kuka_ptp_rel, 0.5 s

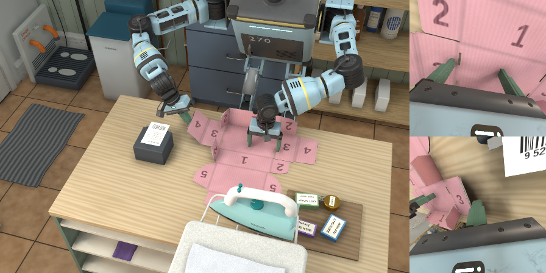R joints 115 57 -93 97 -71 65 -143, 530 -242 52, 0 48 -88, -7 -87 -48, 0. L joints 125 16 -109 84 -85 72 -113, 549 61 15, 0 0 -100, 1 -100 0, 100. Torso joints 334. Base. Camera 1757 225 1363, -65 -22 -73, -28 96 -4

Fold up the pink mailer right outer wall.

R: PTP_REL {A1 -5.87, A2 -0.57, A3 0.78, A4 -2.26, A5 10.17, A6 -8.45, A7 -0.45}
L: PTP_REL {A1 -0.02, A2 0.04, A3 0.00, A4 -0.04, A5 0.01, A6 -0.02, A7 -0.08}
